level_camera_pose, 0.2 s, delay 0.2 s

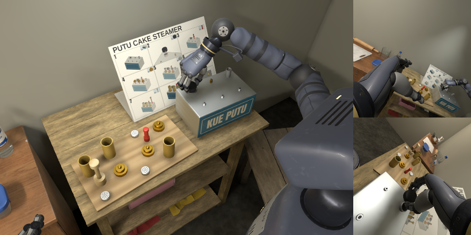R 64 689 766, -10 99 12, -79 -1 -62, 35, tips 15 21 124, 24 70 125, 6 71 125, -10 42 56, -22 41 51. L -160 459 148, 37 32 87, 89 15 -43, 96, tips 15 12 123, 21 -106 124, 4 -106 125, -13 -107 122, -28 -104 102. Camera 859, 1 75 66, 100 -2 0
R516672441490599512421499438035t500500500i500500500m500500500r500500500l500500500 L460615287537532587589515457096t500500500i500500500m500500500r500500500l500500500

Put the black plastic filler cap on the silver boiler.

R518674448500600500429500429020t501517496i499491498m500491497l501500500
